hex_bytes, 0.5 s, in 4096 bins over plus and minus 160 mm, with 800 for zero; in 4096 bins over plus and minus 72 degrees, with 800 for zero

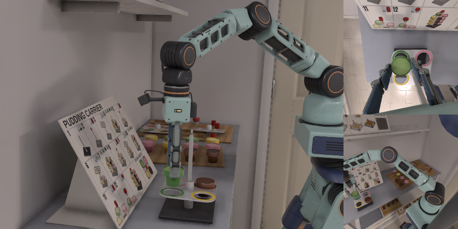R 14 334 973, -1 100 0, -10 0 99, 53. Base. Camera 474, 1 20 98, 100 -3 0

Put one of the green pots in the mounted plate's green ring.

7FA7F586F800800800B03800800800
